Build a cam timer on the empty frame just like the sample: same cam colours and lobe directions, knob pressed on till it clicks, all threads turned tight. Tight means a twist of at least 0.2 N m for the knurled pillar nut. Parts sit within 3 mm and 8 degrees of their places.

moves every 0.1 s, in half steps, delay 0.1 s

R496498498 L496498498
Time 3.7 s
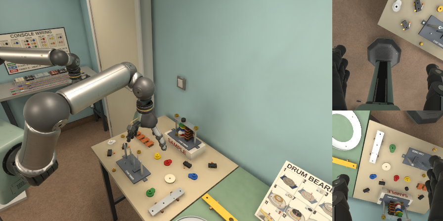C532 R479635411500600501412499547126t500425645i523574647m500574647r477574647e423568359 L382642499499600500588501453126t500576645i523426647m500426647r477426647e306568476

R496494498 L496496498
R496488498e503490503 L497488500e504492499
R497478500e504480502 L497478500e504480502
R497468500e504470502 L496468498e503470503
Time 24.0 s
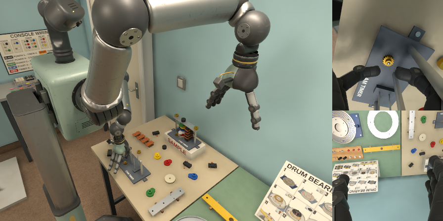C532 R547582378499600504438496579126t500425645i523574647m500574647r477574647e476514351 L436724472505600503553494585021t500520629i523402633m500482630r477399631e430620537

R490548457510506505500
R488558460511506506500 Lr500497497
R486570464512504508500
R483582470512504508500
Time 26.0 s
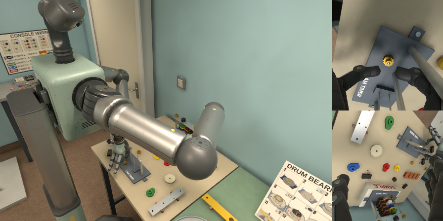C532 R514670431463589525410459513126t500425645i523574647m500574647r477574647e518589345 L436724472505600503553494585021t500520629i523402633m500482630r477400631e430621537

R456510570499460482500e554490589
R461506558498460477500e543482585
R471502545497464476500e538472582
R477502534497468479500e529462576
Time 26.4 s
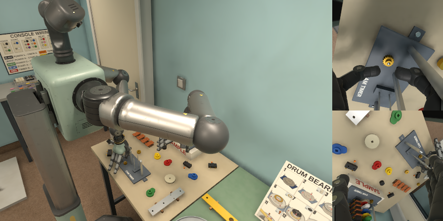C532 R507672444472595513405473486126t500425645i523574647m500574647r477574647e527585363 L436724472505600503553494585021t500520629i523402633m500482630r477400631e430621537

R485502528495470477500e522458577
R491498519495472477500e515456570
R495496513495474477500e510460558
R500494508495478480500e506462551
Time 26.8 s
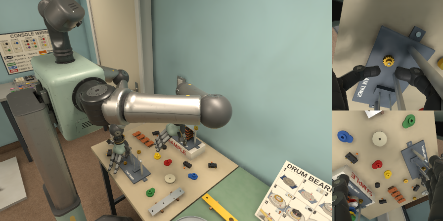C532 R505672449486599505407489466126t500425645i523574647m500574647r477574647e531576378 L436724472505600503553494585021t500520629i523402633m500482630r477400631e430621537

R504496504495482483500e504466543
R504496502495486486500e501468540
R503496500496490487500
R504496502498492491500e499482523
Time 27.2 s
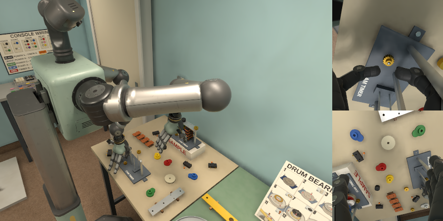C532 R507672450497600501410498456126t500425645i523574647m500574647r477574647e531569386 L436724472505600503553494585021t500520629i523402633m500482630r477400631e430620537

R500496500497494494500
R499496501
hold
hold
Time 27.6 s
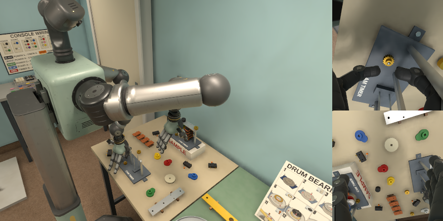C532 R508672450500600500412500453126t500425645i523574647m500574647r477574647e531567388 L436724472505600503553494585021t500520629i523402633m500482630r477400631e430621537

hold
hold
hold
R494496500
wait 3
R493526498t500503500i500497500m500497500r500497500 L497472500t500504500m500496500
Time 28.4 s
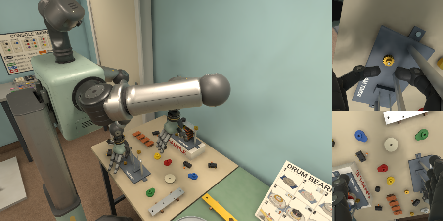C532 R507671450500600500412500453126t500425645i523574647m500574647r477574647e531567388 L436724472505600503553494585021t500520629i523402633m500482630r477400631e430621537

R492556497t500507500i500493500m500493500r500493500 L497444500t500507500m500493500e518462505
R492584494t500510500i500490500m500490500r500490500 L499418499t500511501m500490500e530440503
R490604493501500499500t500511500i500490500m500490500r500490500 L500400500t500512501m500489501e545404496
R488616490t500509500i500490500m500490500r500490500e505584514 L495396510500504500500t500512505m500488505e544374498
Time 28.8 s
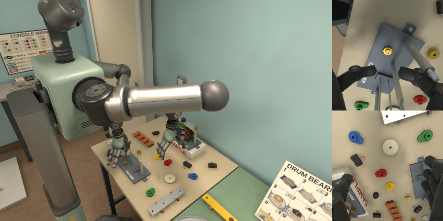C532 R506689449500600499412500453111t500434646i523563647m500563647r477563647e533578392 L436707472506600503553494585039t500529629i523402633m500472631r477400631e437607537

R488618490t500507500i500490500m500490500r500490500e500592508 L486406526501512501500t500512510m500488510e516384518
R488612490t500506500i500490500m500490500r500490500e497582511 L473436565500532503500t500511513m500488514e455416566
R488598492t500506499i500496499m500496499r500496499e494564514 L465470600500550503500t500510511m500494510e400454613
R489572500t500507499i500496499m500496499r500496499e493554504 L464486615498560504500m500495506e365476619
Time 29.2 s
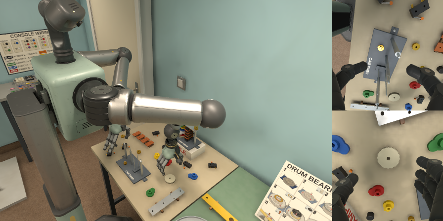C532 R504714446500600500412500453093t500442646i523552647m500552647r477552647e532595395 L432693485505600502571495570068t500543642i523402633m500457644r477399631e429588550

R493550501t500499500i500499500m500499500r500499500e492548494 L468488610500562503500
R497530497t500497499e493534490 L470488603500566503500
Rt500499499i500499500m500499500r500499500e497512494 L470486603501568504500
Rt500505500i500499500m500499500r500499500 L462486606503570503500e341482548
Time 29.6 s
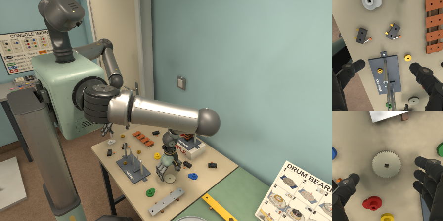C532 R503721446500600500412500453091t500442645i523551647m500551647r477551647e531602394 L425690509503600499596498529074t500547645i523402633m500455646r477399631e397581568

R499498499t500512500i500495500m500495500r500495500 L450486605503572503500t500500499e329504532
Rt500520500i500490500m500490500r500490500 L445488600503564503500t500501500e348506515
Rt500502500i500499500m500499500r500499500 L447490587503552503500t500501500
Rt500496500i500504500m500504500r500504500 L460494566503540503500
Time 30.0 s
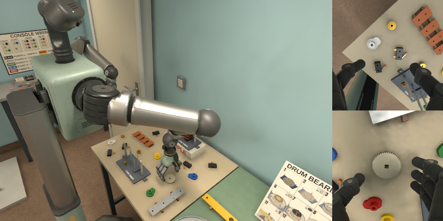C532 R503721446500600500412500453071t500456645i523545647m500545647r477545647e531602394 L415688530501600499598499482074t500547645i523402633m500455646r477399631e364581572

Ri500506500m500506500r500506500e500502503 L475498547503526503500e438512492
L487500528503512500500e463514496
Le486508499
L499498501500502500500
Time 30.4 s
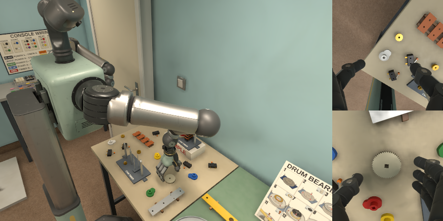C532 R503721446500600500412500453084t500449645i523550647m500550647r477550647e531602394 L411688538500600500595500470074t500547645i523402633m500455646r477399631e354583570

L499498499
hold
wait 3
R500500497 L502498496
hold
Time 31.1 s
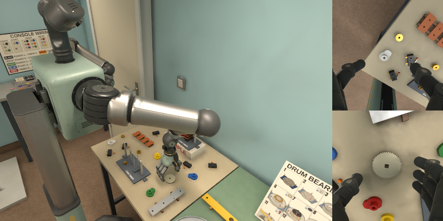C532 R503721446500600500412500453084t500448645i523550647m500550647r477550647e531602394 L411688538500600499595500469074t500547645i523402633m500455646r477399631e354583570

hold
R500502497t500502500i500499500m500499500r500499500
R500524497t500506500i500496500m500496500r500496500
R500546497t500509500i500493500m500493500r500493500
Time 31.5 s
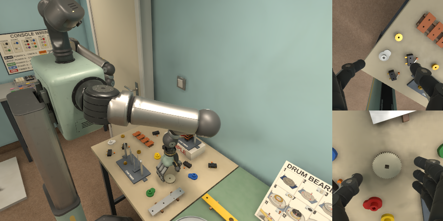C532 R504722446500600500412500453083t500449645i523550647m500550647r477550647e530604394 L411688537500600500595500469074t500547645i523402633m500455646r477399631e354583570

R500544497t500511500i500490500m500490500r500490500
R500528497i500489500m500489500r500489500
R499512499i500488500m500488500r500488500
R499502499t500503500i500495500m500495500r500495500
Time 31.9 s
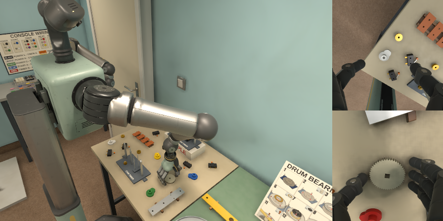C532 R504731446500600500412500453063t500459645i523539647m500539646r477539646e529608396 L411688537500600499595500469074t500547645i523402633m500455646r477399631e354583570

Rt500504500i500495500m500495500r500495500
Rt500505500
Rt500502500i500499500m500499500r500499500
Rt500505499i500498500m500497500r500498500
Rt500507499i500497500m500495500r500498500
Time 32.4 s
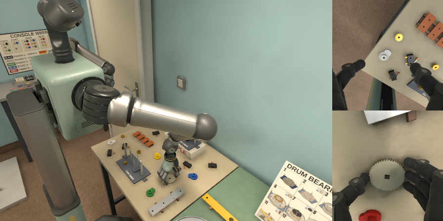C532 R504730446500600500412500453056t500462645i523534647m500536647r477534647e529608396 L411688537500600499595500469074t500547645i523402633m500455646r477399631e354583570

hold
Rt500508499i500496499m500493499r500496499
Rm500492499r500496499
Ri500497500r500496500
hold
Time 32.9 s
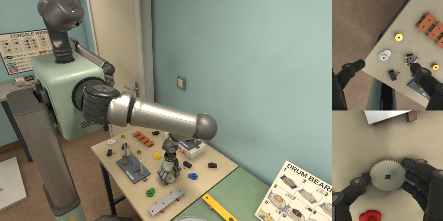C532 R504731446500600500412500453055t500463645i523530646m500536647r477530646e529608396 L411688537500600499595500469074t500547645i523402633m500455646r477399631e354583570

R499498499t500507499i500498500
R499478499
R497452500500496500500m500490499
R491428502500492500500
R481412506500490500500m500492499e511450498
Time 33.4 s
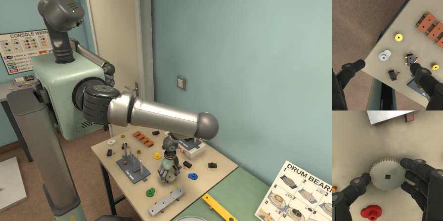C532 R503724446500600500413500451055t500463645i523529646m500536647r477530646e531603394 L411688537500600499595500469074t500547645i523402633m500455646r477399631e354583570

R470410511500488500500t500506499m500493499e511446512
R457412518500486500500
R442424526500486500500 L499500499
R434436531500486500500m500492499
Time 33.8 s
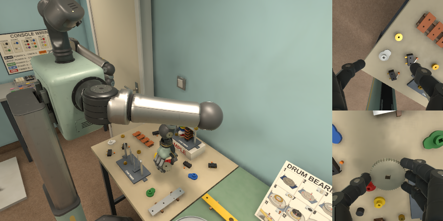C532 R496704450500600501418500443055t500463645i523529646m500536647r477530647e532593398 L411688537500600500595500469074t500547645i523402633m500455646r477399631e354583570

R425448534497484500500
R419458536497484500500
R415468537500484500500e477492600
R413476539500484500500e470494603
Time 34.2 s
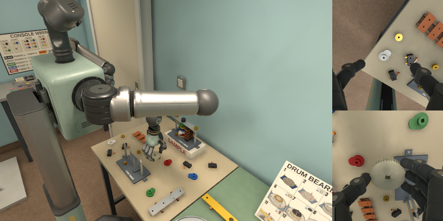C532 R479694458500600500425500434055t500463645i523529646m500536647r477530647e529590418 L411688537500600499595500469074t500547645i523402633m500455646r477399631e354583570

R410484541500486500500e457500610
R411492539500488500500e447482614
R415496537500488500500e443484604
R426502532500490500500e446504580
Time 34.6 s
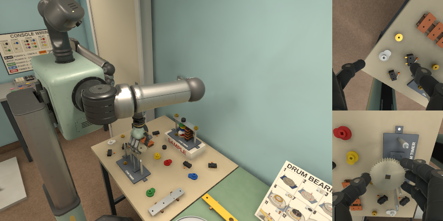C532 R459691467501600500432501426055t500463645i523529646m500536647r477530647e518588442 L411688537500600499595500469074t500547645i523402633m500455646r477399631e354583570

R442508523501492501500e461512552
R463510515
R481506506
hold
